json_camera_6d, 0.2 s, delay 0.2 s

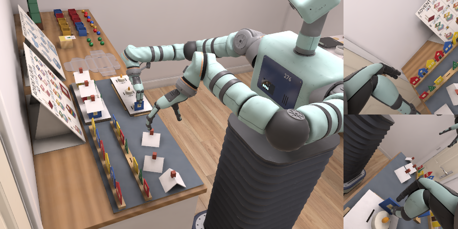R -144 -58 1346, -6 82 57, 30 56 -77, 6, tips 12 26 104, 13 53 106, 6 37 60. L -22 21 909, -8 79 60, 91 -20 37, 81, tips 13 10 103, 18 -89 104, 3 -90 105. Base. Camera 849, 8 -79 -60
{"right": {"position": [-0.144, -0.058, 1.346], "rotation": [0.953, -0.120, 0.278, 0.297, 0.560, -0.774], "gripper": 0.006, "thumb": [0.012, 0.026, 0.104], "index": [0.013, 0.053, 0.106], "middle": [0.006, 0.037, 0.060]}, "left": {"position": [-0.022, 0.021, 0.909], "rotation": [-0.415, -0.574, 0.705, 0.907, -0.197, 0.374], "gripper": 0.081, "thumb": [0.013, 0.010, 0.103], "index": [0.018, -0.089, 0.104], "middle": [0.003, -0.090, 0.105]}, "base": [0.000, 0.000, 0.000]}

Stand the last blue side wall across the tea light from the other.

{"right": {"position": [-0.145, -0.090, 1.316], "rotation": [0.984, -0.042, 0.176, 0.168, 0.570, -0.804], "gripper": 0.006, "thumb": [0.012, 0.026, 0.104], "index": [0.013, 0.054, 0.106], "middle": [0.006, 0.037, 0.062]}, "left": {"position": [-0.022, 0.021, 0.909], "rotation": [-0.415, -0.574, 0.705, 0.907, -0.197, 0.373], "gripper": 0.081, "thumb": [0.013, 0.010, 0.103], "index": [0.018, -0.089, 0.104], "middle": [0.003, -0.090, 0.105]}, "base": [0.000, 0.000, 0.000]}
